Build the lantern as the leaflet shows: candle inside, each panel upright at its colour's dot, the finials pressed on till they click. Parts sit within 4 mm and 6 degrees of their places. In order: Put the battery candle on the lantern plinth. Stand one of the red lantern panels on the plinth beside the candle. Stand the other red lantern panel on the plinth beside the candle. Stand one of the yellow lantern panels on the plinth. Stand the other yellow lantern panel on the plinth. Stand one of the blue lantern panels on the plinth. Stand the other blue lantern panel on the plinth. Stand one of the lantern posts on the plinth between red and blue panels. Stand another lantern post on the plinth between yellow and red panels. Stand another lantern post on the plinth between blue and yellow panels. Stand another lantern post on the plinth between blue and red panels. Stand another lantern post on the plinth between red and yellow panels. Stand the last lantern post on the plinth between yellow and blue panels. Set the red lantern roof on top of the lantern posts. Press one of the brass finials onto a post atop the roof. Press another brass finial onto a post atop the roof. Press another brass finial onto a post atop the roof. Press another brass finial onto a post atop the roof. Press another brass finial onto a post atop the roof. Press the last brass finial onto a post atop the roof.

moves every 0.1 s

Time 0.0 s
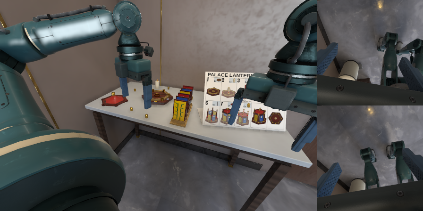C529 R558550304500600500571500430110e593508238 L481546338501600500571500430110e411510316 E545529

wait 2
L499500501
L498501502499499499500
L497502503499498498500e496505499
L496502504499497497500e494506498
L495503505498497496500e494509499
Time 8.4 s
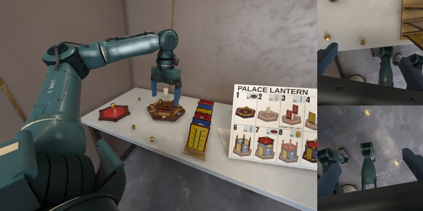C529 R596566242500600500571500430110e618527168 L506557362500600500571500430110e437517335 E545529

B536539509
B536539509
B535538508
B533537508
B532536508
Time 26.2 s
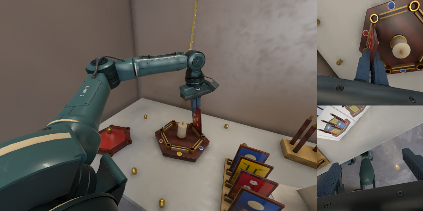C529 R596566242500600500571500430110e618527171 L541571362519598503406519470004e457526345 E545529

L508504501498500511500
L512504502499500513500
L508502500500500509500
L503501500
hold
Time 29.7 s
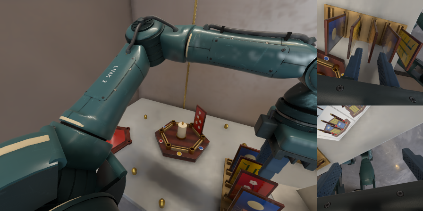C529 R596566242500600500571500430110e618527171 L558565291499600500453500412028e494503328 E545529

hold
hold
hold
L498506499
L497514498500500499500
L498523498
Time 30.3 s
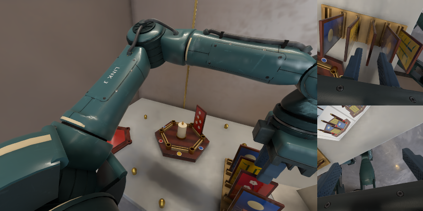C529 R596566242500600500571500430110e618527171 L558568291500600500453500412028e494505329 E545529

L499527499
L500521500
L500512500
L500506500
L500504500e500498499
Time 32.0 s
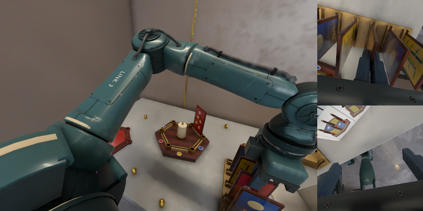C529 R596567242500600500571500430110e618527171 L558578290500600500453500412004e496508330 E545529

L500493500
L500487500
L499482501
L496477505500501500500
L492473510500503500500
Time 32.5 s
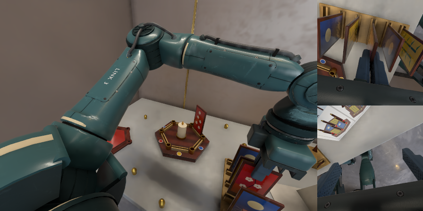C529 R596567242500600500571500430110e618527171 L557569292500600500452500413004e493506330 E545529

L483474520500507500500e474494508
L474478531500510501500e464499513
L469485537500513501500e459505516
L468491538500515500500e458511516
L467495538500515500500e457514515
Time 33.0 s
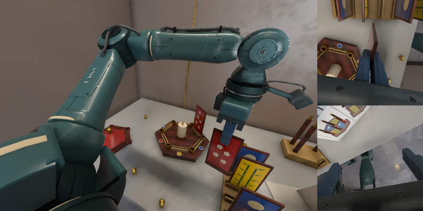C529 R596566242500600500571500430110e618527171 L542559309501600500433500425004e474507337 E545529

L466497539500516501500e458516513
L467499540500517501500e459517510
L467501539500517500500e460518507
L467502539500516500500e461519504
L467502539500516500500
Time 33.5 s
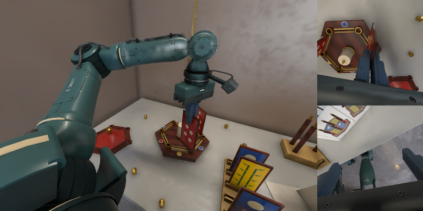C529 R596567242500600500571500430110e618527171 L523560331501600499414501449004e452517342 E545529

L467503539500515500500
L468505538501514500500
L471510535501512500500
L475513530500510500500
L484515520500506501500
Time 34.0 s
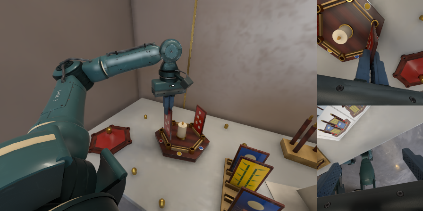C529 R596566242500600500571500430110e618527171 L508564349502600499405501469004e436527341 E545529

L492514510e492504498
L498508503
hold
L500500500
hold
L499500500500500499500
L496502500501500494500
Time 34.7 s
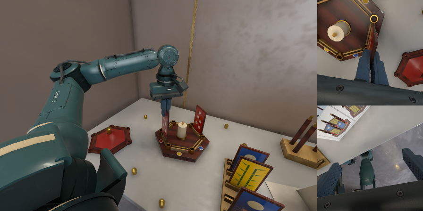C529 R596567242500600500571500430110e618527171 L506568350501600500405501470004e433529340 E545529

L492505500503500489500
L489507500503500488500
L489508499501500489500
L493506499500500493500
L497504500
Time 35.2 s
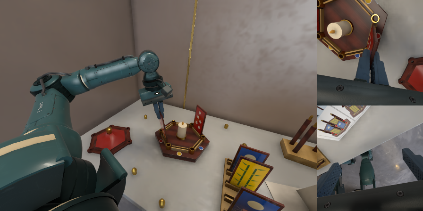C529 R596566242500600500571500430110e618527171 L502570350520598504407520470004e420537335 E545529

L499505500
L499505500
L500505500499500503500
L502505500499500506500
L508507501498500511500
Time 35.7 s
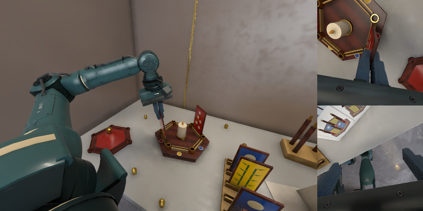C529 R596567242500600500571500430110e618527171 L502570350517598504406518471004e421536335 E545529

L512508502498500513500
L509508501498500510500
hold
hold
L499509501
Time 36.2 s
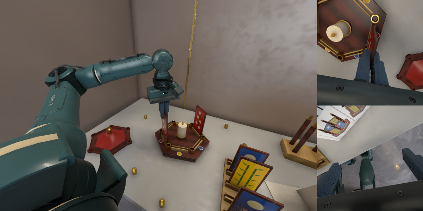C529 R596567242500600500571500430110e618527172 L505570351506600503405507471004e430532339 E545529

L500508501499499502500
L502503501499499504500
L504497501499500506500
L504492501500500505500
L502489500
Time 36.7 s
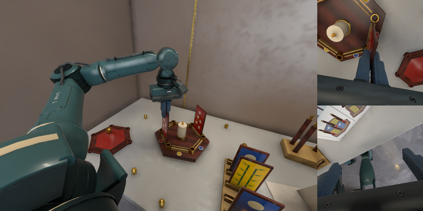C529 R596566242500600500571500430110e618527171 L507569351500600502405501470004e434530340 E545529

L500493500
hold
hold
L504503503496500505500
L508507506492500510500
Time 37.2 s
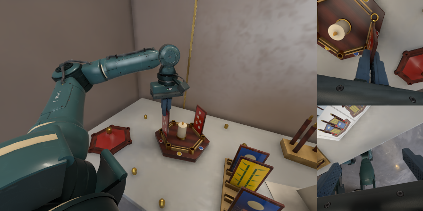C529 R596566242500600500571500430110e618527171 L507568351498600500405498470004e436529341 E545529

L510509507492500511500e530490507
L509509506494500510500
L506505504
L502504501499500502500
L501504501
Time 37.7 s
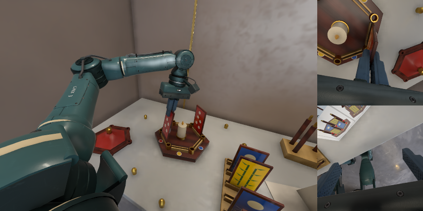C529 R596566242500600500571500430110e618527171 L511571354484598491406482471004e447525344 E545529

L501504501
L500504500501500497500
L498505499502500495500
L493506496504500491500
L489507495506500488500
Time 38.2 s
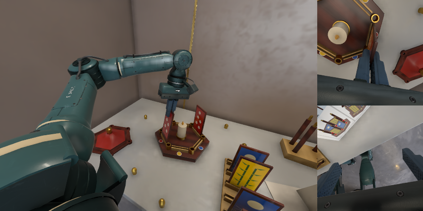C529 R596567242500600500571500430110e618527171 L510571353489599494405487471005e443527343 E545529

L491508496504500491500
hold
hold
hold
L496503500501500496500
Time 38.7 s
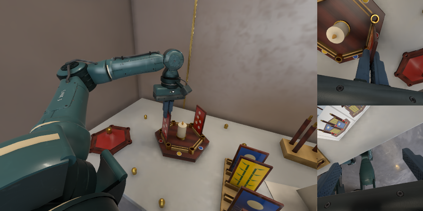C529 R596567242500600500571500430110e618527172 L508570352496600498405495470005e438528342 E545529

L494498499502500494500
L496493499
L499489499
L500492500
L500497500
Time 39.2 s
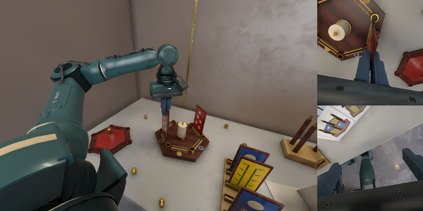C529 R596566242500600500571500430110e618527171 L506567351501600500405501470004e434529340 E545529

hold
hold
L496504499501500494500
L491507498501500489500
L488508498501500487500
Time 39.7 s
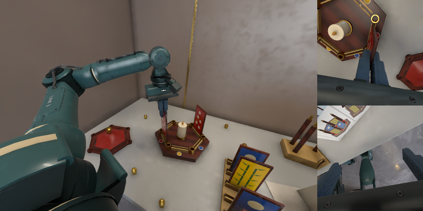C529 R596566242500600500571500430110e618527171 L504569350511599501405511470004e428532338 E545529

L490508498501500488500
L494507499500500493500
L497504500
L499504500
L498504500
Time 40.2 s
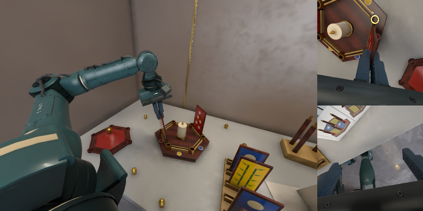C529 R596566242500600500571500430110e618527171 L502571350520598502407520470004e420537334 E545529

L499504500499500503500
L502505500499500506500
L508506501499500511500
L512507502498500513500
L509508502498500510500
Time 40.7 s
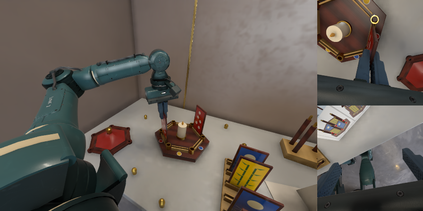C529 R596567242500600500571500430110e618527172 L505570350507600501405507471005e428533339 E545529

L503508501
hold
hold
L502503501499499504500
L505497502499499507500e514487504
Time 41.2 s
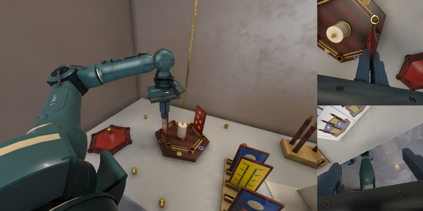C529 R596566242500600500571500430110e618527171 L506570350504600500405504470004e431532340 E545529

L504492501e513488503
L501488500
L500493500
hold
hold
hold
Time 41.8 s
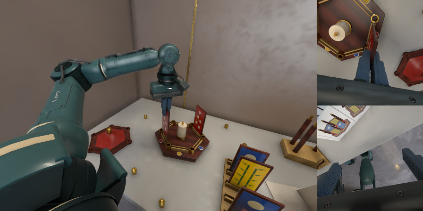C529 R596566242500600500571500430110e618527171 L507567351501600500405501470004e434528340 E545529

L504503503497500505500
L508507506493500510500
L510509506492500512500
L509508505494500510500
L506506503497500506500
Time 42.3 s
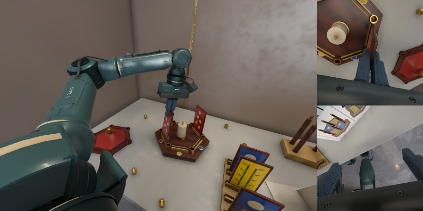C529 R596566242500600500571500430110e618527171 L511570353485598490406483471004e446526343 E545529

L502504502
L501503501
L501503501
L500504500502500498500
L498504499503500495500
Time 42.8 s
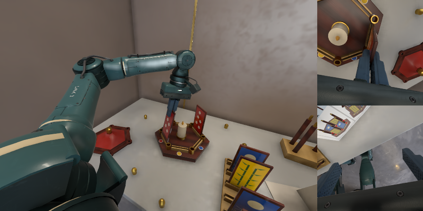C529 R596566242500600500571500430110e618527171 L512571353483598490406481471004e448526344 E545529

L493505497505500491500
L489507495506501488500
L491507497504501491500
hold
L500501500
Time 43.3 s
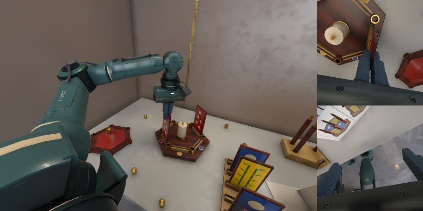C529 R596566242500600500571500430110e618527171 L508572351496600497405495470004e437529341 E545529

hold
hold
hold
L498503499501500497500
L495506497503500495500
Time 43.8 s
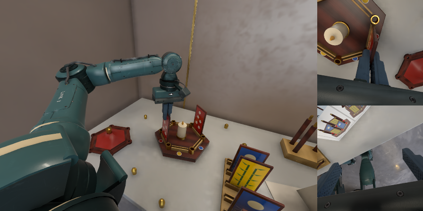C529 R596566242500600500571500430110e618527171 L507573351498600498405498470004e436530341 E545529

L496506498502500496500
L499504499500500499510
L501504500500500500508
hold
L499500500
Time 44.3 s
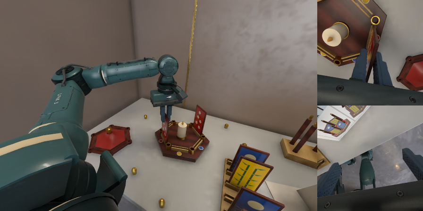C529 R596566242500600500571500430110e618527171 L507575351501600500405501470012e433532341 E545529

L499499500
L500494500
L500488500
L500479500e503490499
L502472499500499500516
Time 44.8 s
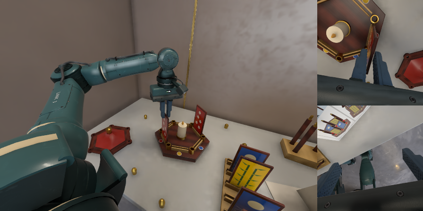C529 R596566242500600500571500430110e618527171 L507568351501600500405501470013e434530340 E545529

L509471492500497501500
L519475484500495501500
L529482475500491500500
L536489468500487500500e533479503
L540495465500484500500e537478501
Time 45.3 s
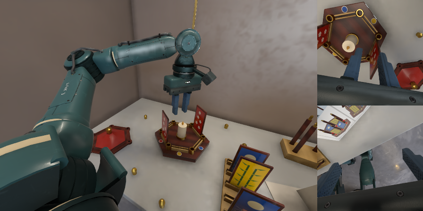C529 R596567242500600500571500430110e618527171 L521558339500600500411500455028e446521342 E545529

L541497465500483500500e540480499
L540499465500482500500e541482497
L540500464500482500500e542482494
L540500465500482499500
L540500465500482499500
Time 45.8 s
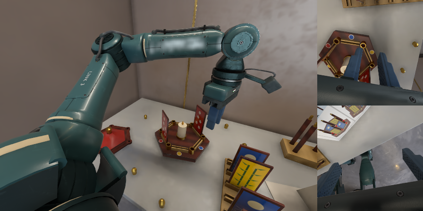C529 R596566242500600500571500430110e618527171 L543557320500600500430500428028e468510339 E545529

L541502465500482500500
L540504465500483500500e545488482
L537508468500486499500e539491482
L532512473500489499500e534496484
L521515482500493499500
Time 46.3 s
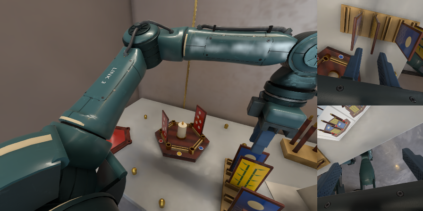C529 R596566242500600500571500430110e618527171 L562561303499600500452499413028e491505331 E545529

L511514491
L503509497
hold
L500500500
hold
L500501500
L499507498
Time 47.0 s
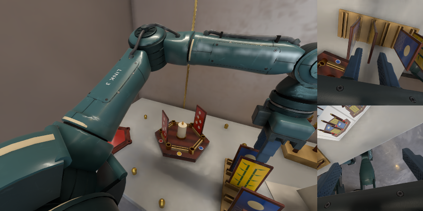C529 R596566242500600500571500430110e618527171 L564565301500600500452500412028e494507330 E545529

L498515497
L499524498
L500529499
L500523500
L499513500
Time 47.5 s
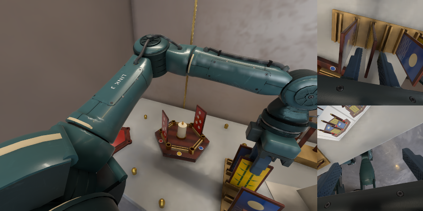C529 R596566242500600500571500430110e618527171 L564576300500600500452500412028e496512332 E545529

L500506500
L500504500e501498499
hold
hold
hold
L500500500500500500472
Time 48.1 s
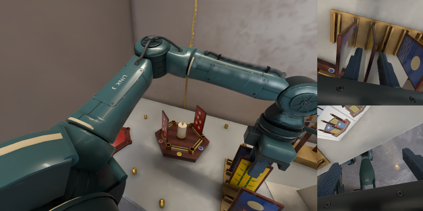C529 R596567242500600500571500430110e618527171 L563578300500600500452500412028e496512332 E545529

hold
hold
hold
hold
hold
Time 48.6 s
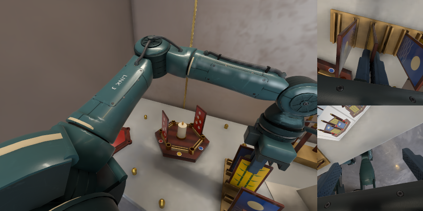C529 R596567242500600500571500430110e618527171 L563578300500600500452500412004e496512332 E545529

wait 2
L500497500
L500493500
L500487500
L500482500
L501474500
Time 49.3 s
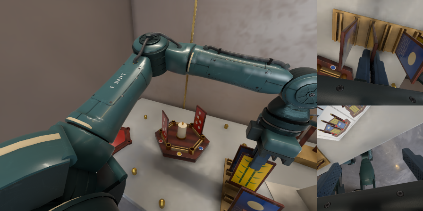C529 R596567242500600500571500430110e618527171 L563573300500600500452500412004e496510331 E545529

L500466500
L500456500e496482490
L500449501e496479487
L500446502e497481487
L498448505e497483489
